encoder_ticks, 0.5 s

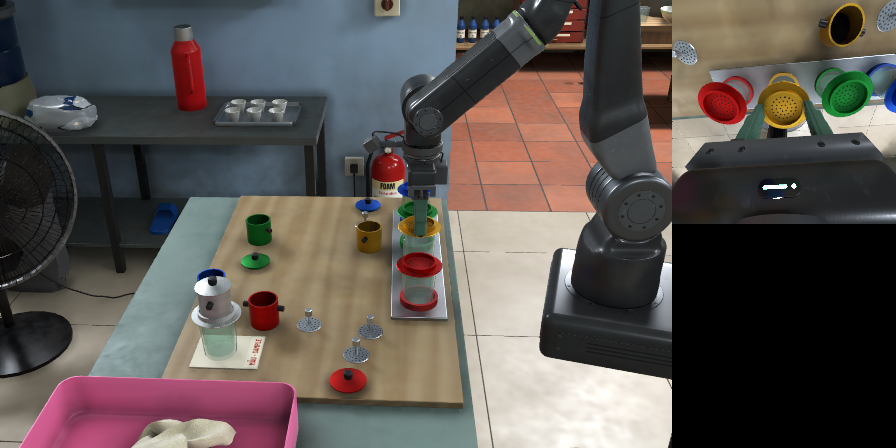R joints -17 20 111 0 49 2, 405 38 127, 0 0 -100, 26 -97 0, 57. Torso joints 485. Base. Camera 151 1195 748, 30 -83 -47, -95 -33 -2
1852,2280,3310,2048,2602,2075,57,485,0,0,2048

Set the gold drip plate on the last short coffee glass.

1852,2305,3320,2048,2567,2075,47,485,0,0,2048
